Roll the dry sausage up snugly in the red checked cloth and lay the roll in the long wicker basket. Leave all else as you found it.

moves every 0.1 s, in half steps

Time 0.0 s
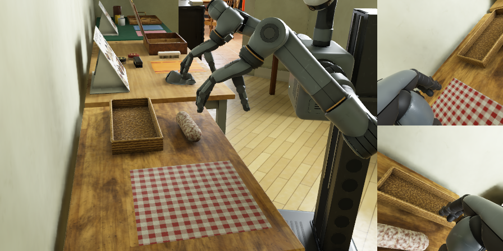C523 R513590576500600499401500512096t517487622i529606624m506607625r482607621e555553660 L524583477501600500599499488096t517513622i529394623m506393625r482393621e613595457

hold
R497510497500496500500t500506502i499494501m500494500r501494500
R493526490500492500500t500511502i499489501m500488500r501488500
R486548481500484500500t500512501i499493501m500488500r501488500
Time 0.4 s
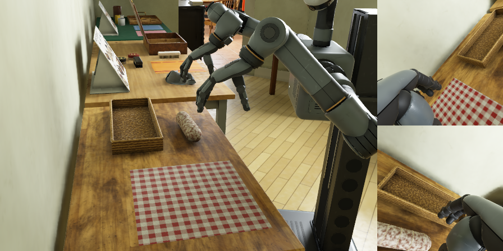C523 R512593574500600499400500508086t517495624i528597625m506598625r483598621e554554660 L524583477501600500599499488096t517513622i529394623m506393625r482393621e613595457

R478564475500478500500t500505500i500495500m500495500r500496500
R474574470500476500500t500503500i500496500m500497500r500497500
R476578468500474500500t500503500i500497500
R476580468501474502500t500511501i500494501m500495500
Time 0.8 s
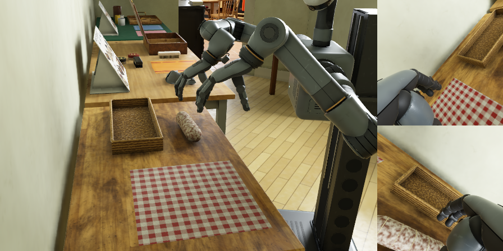C523 R507609568501600500401501489076t517501624i528593625m506594625r483594621e551562658 L524583477501600500599499488096t517513622i529394623m506393625r482393621e613595457

R476576468501474502500t500503500i500498500m500499500
R479566473500478500500t500498500i500501500
R483552480498482501500t500495499
R490532488498488501500
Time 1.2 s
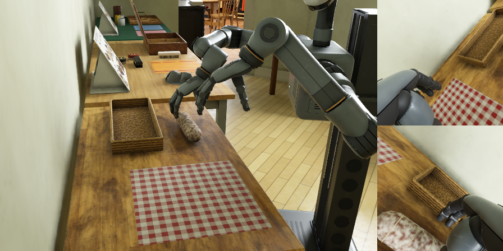C523 R502622562500600500403500474075t517501624i528593625m506593625r483593621e549569655 L524583477501600500599499488096t517513622i529394623m506393625r482393621e613595457

R497512497
hold
hold
R500504500t500501500i500501500m500499500
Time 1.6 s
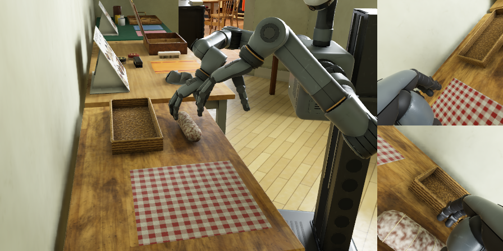C523 R502622562500600500404500474076t517501623i528593625m506593625r483593621e549570655 L524583477501600500599499488096t517513622i529394623m506393625r482393621e613595457

R500516500i500499500r500499500
R502530499
R504544499
R503552497t500504500m500497500r500498500
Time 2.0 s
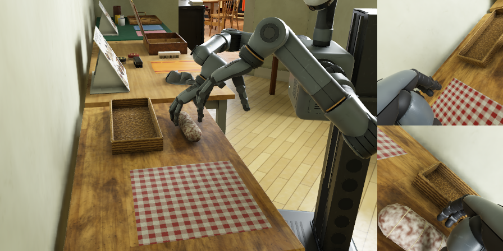C523 R503630562500600500404500474074t517501623i528592625m506592625r483592621e549573655 L524583477501600500599499488096t517513622i529394623m506393625r482393621e613595457

R501548498501498502500t500510500i499494500m500492500r501492500
R502538499t500513500i499490500m500488500r501488500
R502520499500500500500t500512500i499490500m500488500r501488500
Rt500511500i499490500m500488500r501488500
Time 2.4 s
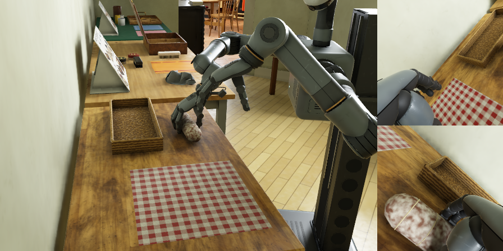C523 R503636562500600500404500473051t517513623i527582625m506579625r484580621e548576654 L524583477501600500599499488096t517513622i529394623m506393625r482393621e613595457

Rt500497500i499489500m500489500r501489500
Rt500498500i499492500m500499500r500499500
R501502502t500508499i500500499m500499499r500499499
Rt501520498i500499499m500499499r500498499
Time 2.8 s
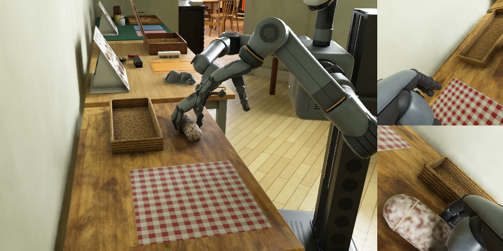C523 R503636562500600500404500473048t517512623i526577625m506577625r485577621e548576655 L524583477501600500599499488096t517513622i529394623m506393625r482393621e613595457

Rt501525497i500496499m500496499
Rt501521497i500493499m500494498
Rt501522496i499489498m500490498
hold
R500496500 L501498502
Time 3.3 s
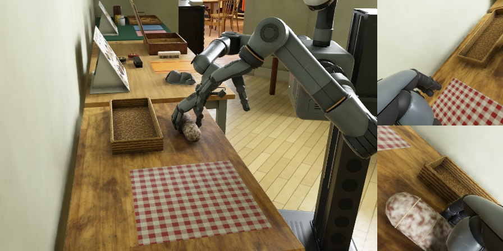C523 R503636562500600500404500473045t517515623i526577624m506577625r485578621e548576655 L524583477501600500599499488096t517513622i529394623m506393625r482393621e613595457

R500484500m500491498e500490500 L501486502e500486500
R500466500e500472500 L500470500e500468500
R502452499e500458500 L502454499e498456501
R502440499e500450500 L504446501e496450499
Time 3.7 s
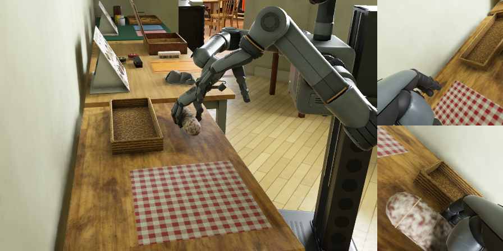C523 R503629562500600500404500473045t517515623i526577624m506577625r485578621e548571655 L524576477501600500599499488096t517513622i529394623m506393625r482393621e613589456

R502444499e500452500 L502450501e498454499
R500456500e500460500 L500462500e500462500
R500462500e500460500 L500464500e500462500
R500460500e500460500 L500464500e500462500
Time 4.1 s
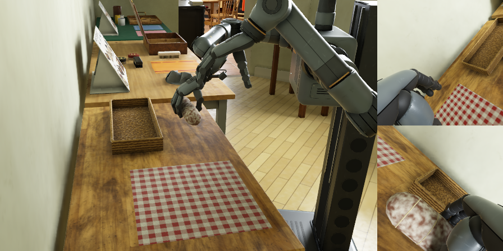C523 R503619562500600500404500473045t517515623i526577624m506577625r485578621e548562655 L524567478501600500599499488096t517513622i529394623m506393625r482393621e612580456

R502460501e500462500 L502464499e500464500
R502462501e500464500 L502466499e500466500
R500466500e500466500 L502468501e500468500
R500472500e499470498 L501474502e502472501
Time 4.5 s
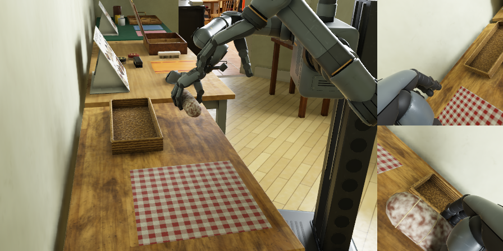C523 R503612562500600500404500473045t517515623i526577624m506577625r485578621e549554655 L524559478501600500599499488096t517513622i529394623m506393625r482393621e612573456

R500484500e499478498 L500486500e507480502
Rt500521496
hold
hold
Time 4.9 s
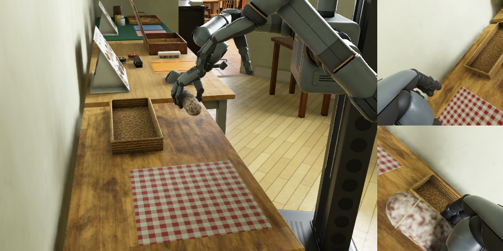C523 R503612562500600500404500473045t517515623i526577624m506577625r485578621e548552655 L524559477501600500599499488096t517513622i529394623m506393625r482393621e613570457

hold
hold
B500500506
L502500501 B500500518
B500500533
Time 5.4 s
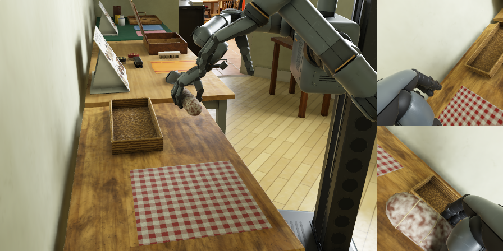C523 R503611560500600500404500472045t517515623i526577624m506577625r485578621e547552653 L526558476501600500599499489096t517513622i529394623m506393625r482393621e615570456

R503496495 L505500496 B500500547
B500500558
B500500566
R502496499 L504500499 B500500571
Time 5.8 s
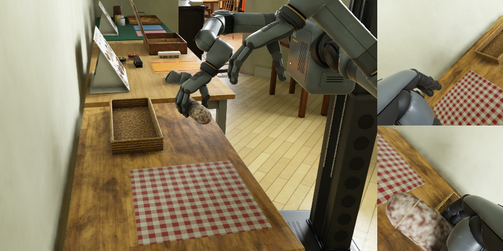C523 R508611538500600500410500457045t517515623i526577624m506577625r485578621e537552638 L545558459501600500600499506096t517513622i529394623m506393625r482393621e636570455

B500500575
B500500577
B500500576
B500500571
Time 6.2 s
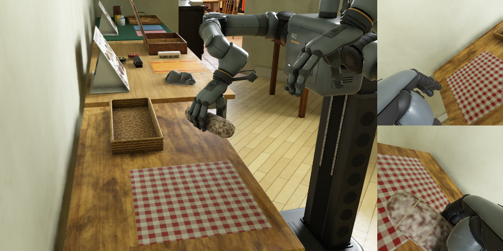C523 R521611511500600500422500438045t517515623i526577624m506577625r485578621e527552614 L574559442501600500596499528096t517513622i529394623m506393625r482393621e664571458

B500500564
B500500555
B500500543
L497500503 B500500530
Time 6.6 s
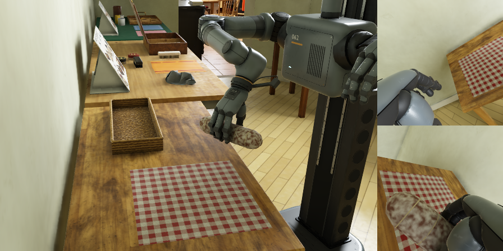C523 R535611493500600500434500425045t517515623i526577624m506577625r485578621e523552596 L599559434501600500590499544096t517513622i529394623m506393625r482393621e685571465

R499498502 B500500516
R497498505 L495498504 B503500506
L497498503 B513500504
B527500508
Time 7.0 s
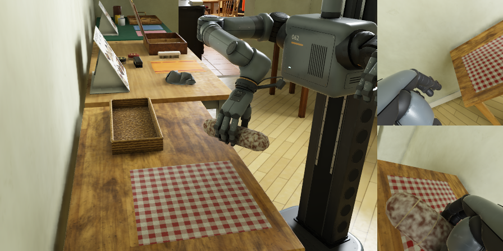C523 R536611489499600500436500423045t517515623i526577624m506577625r485578621e520552591 L602558433500600500589500546096t517513622i529394623m506393625r482393621e686570466

B541501515
B552501519
B558501520
Ri500491499 B558501518
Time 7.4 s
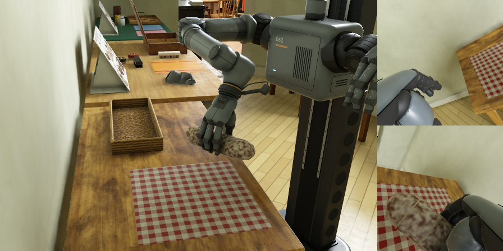C523 R522611474500600500440500420045t517515623i526577624m506577625r485578621e502552576 L590559420501600500586499551096t517513622i529394623m506393625r482393621e674570458

B554501518
B546501516
B534501512
B520500506
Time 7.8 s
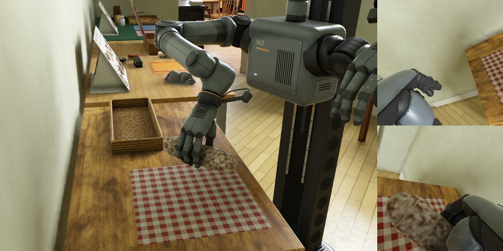C523 R509612459500600500444500417045t517515623i526577625m506577625r485578621e485552560 L580559409501600501583499555096t517513622i529394623m506393625r482393621e662570451

hold
hold
hold
hold
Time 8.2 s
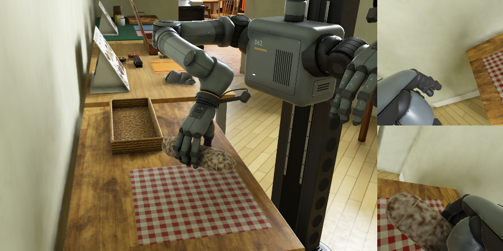C523 R509611459500600500444500417045t517515623i526577625m506577625r485578621e483552559 L580558409501600500583499555096t517513622i529394623m506393625r482393621e661570450

hold
R495504497500508500500 L487520506500504500500t500498501i500502501m500502500r500502500
R494508500500518500500 L477538520500506500500t500493502i499507501m500508500r501508500
R492512500500526500500 L467556531500510500500t500489501i499511501m500512500r501512500
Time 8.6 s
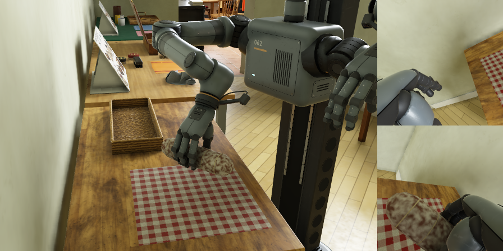C523 R508612458500600500439500421045t517515623i526577625m506577625r485578621e484552558 L577562410501600501585499553096t517510623i529397624m506396625r482396621e661572451

R487516500500532500500 L458570534498512501500t500489501i499512500m500512500r501512500
R485518498501536502500 L452580535498514501500t500488500i499512500m500512500r501512500
R485520498501538502500 L448582536501514502500t500497500i500502500m500501500r501506500
R485520498499538502500 L449580538501516502500t500484501i499509501m500505500r501506500e507510510
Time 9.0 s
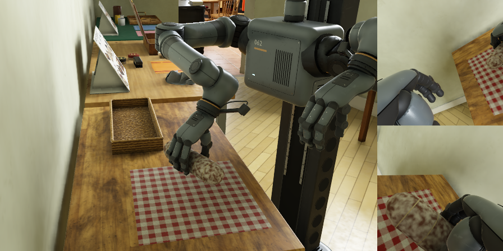C523 R505617458500600500421500439045t517515623i526577625m506577625r485578621e487553553 L567579417501600500590499544070t517497624i527411625m506409625r484411621e662577453

R485520500498536501500 L451580540501516502500t500497500i500503500m500504500r500503500e507504508
R487518500500536500500 L451580540499514502500t500492500i500505500m500503500
R487518500500536500500 L449580538499514502500t501479497i499512499m500507499
R489518499501536502500 L449580538500514500500t500499500i500501500m500501500
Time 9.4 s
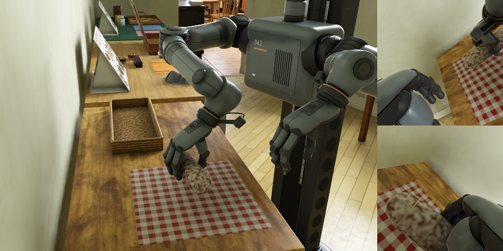C523 R502621457500600500407500463045t517515623i526577625m506577625r485578621e490556548 L557596426500600500594500534053t517485624i527418625m506413624r484414621e663577454

R489522499501534502500 L450580536500514500500t500507500i500496500m500501500
R489530499500524500500 L450580536499514502500
R487538500500510500500 L452576535499514502500
R489542499 L459562531501512502500
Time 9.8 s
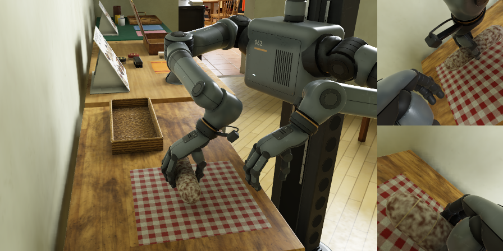C523 R500628457500600500402500480045t517515623i526577625m506577625r485578621e494560544 L546613434500600500597500524060t517491624i527414625m506414624r484414621e659575450

R494544500 L469546522501508502500
R498538501 L485526511
R498526501
R498510501 L502500501
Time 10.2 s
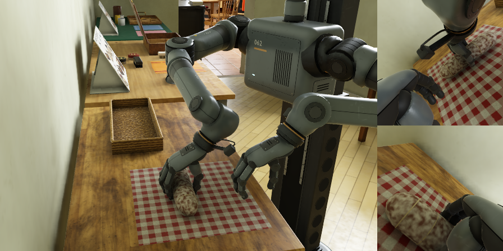C523 R498637457500600500402500480045t517515623i526577625m506577625r485578621e495563543 L542620437499600500598501520061t517492624i527414625m506414624r484414621e657576448

R501504502
L498502501500502500500
hold
Rt500520497i500490499m500490498r500496499 L500500500
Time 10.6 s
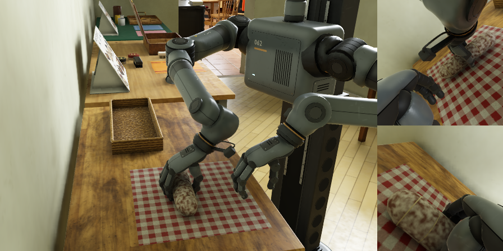C523 R498638457500600500402500480042t516517623i526576625m506576625r485577621e495564543 L542620437499600500598501519061t517492624i527414625m506414624r484414621e657576448

hold
hold
R501496502
hold
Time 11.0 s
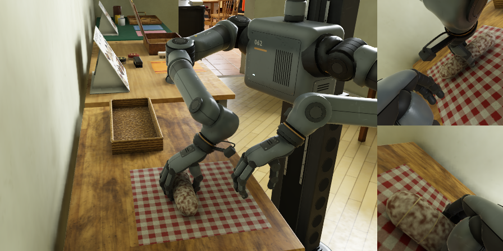C523 R498638457500600500402500480042t516516623i526576625m506575625r485577621e495564543 L542620437499600500598501519061t517492624i527414625m506414624r484414621e657576448

Rt502521496
hold
hold
R500500500t500511499i500495500m500495499r500498500
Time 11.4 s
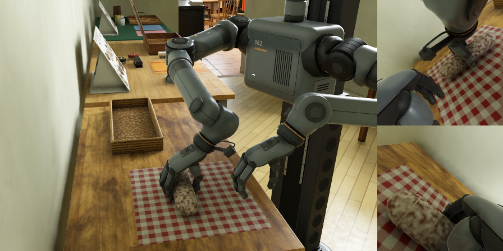C523 R498637457500600500402500480042t516516623i526576625m506575625r485577621e495564543 L542620437499600500598501519061t517492624i527414625m506414624r484414621e657576448

Rt499500500i500499500m500499500r500501500
Rt500499500i500501500m500501500
Rt500499500i500502500m500502500r500502500
Rt500499500i500502500m500502500r500502500
Rt500498500i500503500m500503500r500503500
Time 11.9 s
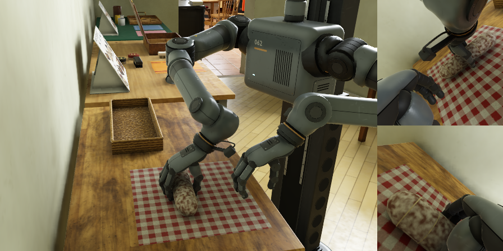C523 R498637457500600500402500480048t516514624i526578625m506578625r485579621e495564543 L542620437499600500598501519061t517492624i527414625m506414624r484414621e657576448

R501500502t500492500i501508500m500509500r499508500
Rt501492500i501508500
Rt501495500
Rr500502500
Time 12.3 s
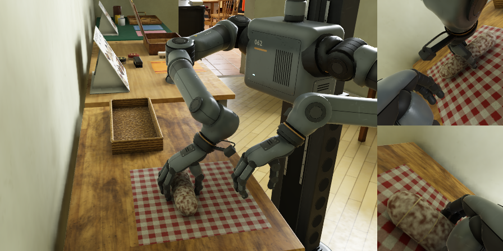C523 R498637457500600500402500480063t517506624i527587625m506586625r484587621e495564543 L542620437499600500598501519061t517492624i527414625m506414624r484414621e657576448

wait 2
R501494504t500498500i500503500m500503500r500503500
R502480508
R502462514t500498500e484484515
R503448522e479480521
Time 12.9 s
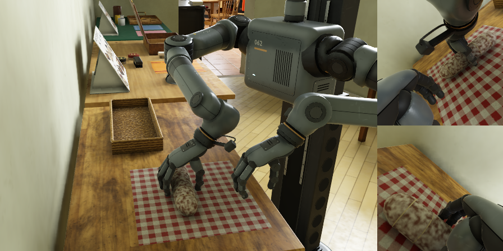C523 R499633459500600500402500480068t517505624i527589625m506589625r484589621e493562545 L542620437499600500598501519061t517492624i527414625m506414624r484414621e657576448

R509442531t500503500i500497500m500497500r500497500
R518444540 L501500502
R530460551t500501500i500501500m500500499
R544480564500502500500t500506500i500498500m500498499
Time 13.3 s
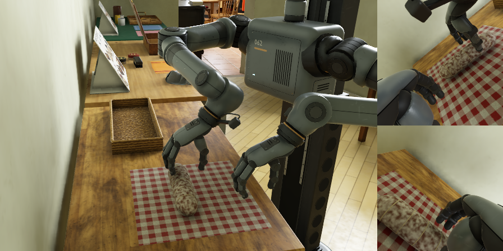C523 R502622467500600500402500479063t517507624i527587625m506587625r484587621e488556551 L543620437499600500598501519061t517492624i527414625m506414624r484414621e657576448

R557496573t500501500i500499500m500499500 L500504500
R560502576t500504500m500498500 L500512500
R562510573t500498500m500500501 L502520499
R560518568m500501500 L502528499500498500500
